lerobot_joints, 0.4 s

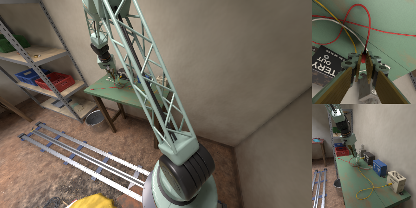R joints 13 40 93 -22 26 43, 947 -261 99, 33 -24 -91, 61 79 1, 11. Torso joints 36. Base. Camera 34 149 628, 47 -53 -70, -75 -66 0
{"j1.pos": 12.6, "j2.pos": 39.7, "j3.pos": 93.4, "j4.pos": -21.9, "j5.pos": 26.0, "j6.pos": 43.0, "grip.pos": 6, "t1.pos": 35.5, "forward.pos": 0.0, "left.pos": 0.0, "turn_left.pos": 0.0}

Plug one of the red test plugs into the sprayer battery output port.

{"j1.pos": 12.5, "j2.pos": 40.5, "j3.pos": 93.3, "j4.pos": -32.3, "j5.pos": 31.8, "j6.pos": 68.9, "grip.pos": 0, "t1.pos": 35.5, "forward.pos": 0.0, "left.pos": 0.0, "turn_left.pos": 0.0}
